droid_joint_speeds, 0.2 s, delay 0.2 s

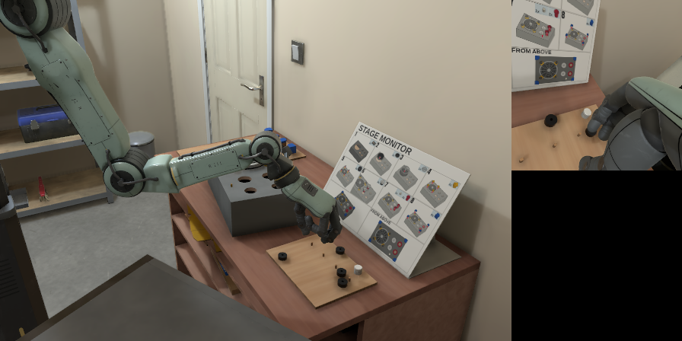R joints 35 15 93 -11 -72 27, 564 -360 112, 7 5 -100, 50 -87 -1, 34, tips 20 30 149, 31 83 150, 8 82 150, -13 48 80. Torso joints 794. Base. Camera -69 -1046 747, 49 75 -45, 83 -56 -2

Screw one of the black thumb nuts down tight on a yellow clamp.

[0.22, 0.35, -0.78, -0.01, 0.42, -0.18, 0.71, 0.000, 0.000, 0.000, 0.000, 0.000, 0.000, 0.000, 0.006, 0.001, 0.000, -0.001, 0.005, 0.000, 0.000, 0.000, 0.00]
